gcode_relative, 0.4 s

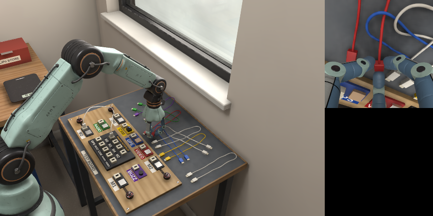R 508 -129 24, -8 -1 -100, -33 -94 4, 14, tips 0 -14 146, 12 8 146, -14 8 147. Base. Camera -280 -744 934, 64 46 -61, 58 -81 0

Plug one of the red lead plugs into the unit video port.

G91 G1 X-0.1 Y0.1 Z18.4 A0.0 B0.0 C0.0 S0.3
M100 (thumb) 0.0 -1.6 0.8
M100 (index) 2.0 1.1 1.5
M100 (middle) -1.9 1.5 1.5
